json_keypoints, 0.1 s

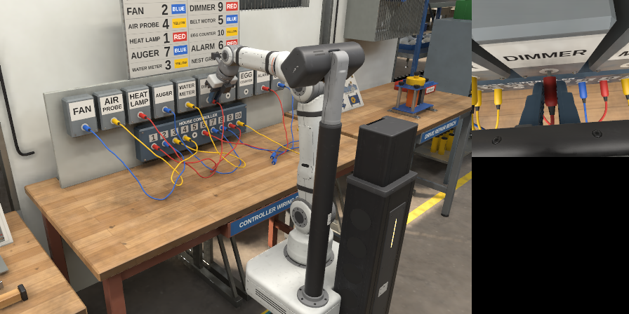R 605 -41 224, 56 -2 -83, -1 -100 1, 14. Base. Camera -616 932 661, 68 -61 -40, -67 -75 1
{"arm": {"points": [538.2, -39.6, 323.8, 605.6, -24.2, 224.1, 605.1, -58.6, 224.5]}, "base": [0.0, 0.0, 0.000]}

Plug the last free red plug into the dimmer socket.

{"arm": {"points": [545.3, -41.0, 323.2, 613.2, -32.2, 224.1, 612.9, -52.2, 224.1]}}
